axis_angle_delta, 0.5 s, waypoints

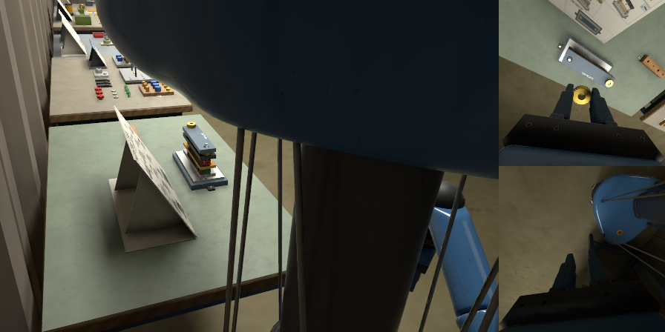R 292 -114 81, 11 5 -99, -97 24 -10, 26. L 633 583 322, 12 7 -99, 39 91 11, 32. Base. Camera -505 -16 691, 84 32 -44, 38 -92 5

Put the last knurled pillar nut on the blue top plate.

right position: 0.2 -0.2 -0.1; rotation: 0.27 0.96 -0.01 0.2
left position: -1.6 -1.5 -10.7; rotation: -0.51 0.86 -0.01 5.3; gripper: 0.0
base: 0.1 0.0 0.0
